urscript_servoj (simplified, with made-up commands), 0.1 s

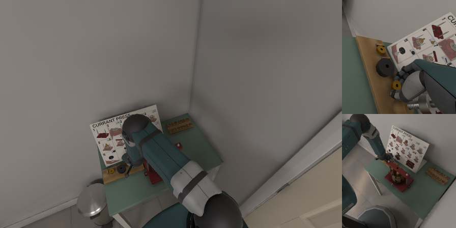R joints -20 78 93 -28 -10, 573 194 28, 5 -9 -99, 89 47 0, 23, tips 15 26 124, 24 65 125, 6 65 125. Torso joints 842. Base. Camera 14 143 1014, 64 -26 -72, -38 -93 0
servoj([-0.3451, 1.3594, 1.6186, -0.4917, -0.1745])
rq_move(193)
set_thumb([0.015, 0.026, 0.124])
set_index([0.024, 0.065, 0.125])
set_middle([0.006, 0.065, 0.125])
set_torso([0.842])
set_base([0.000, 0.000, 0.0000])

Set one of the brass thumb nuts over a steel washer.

servoj([-0.3439, 1.3609, 1.6167, -0.4908, -0.1757])
rq_move(236)
set_thumb([0.017, 0.042, 0.121])
set_index([0.023, 0.057, 0.124])
set_middle([0.006, 0.058, 0.123])
set_base([0.000, 0.000, 0.0001])
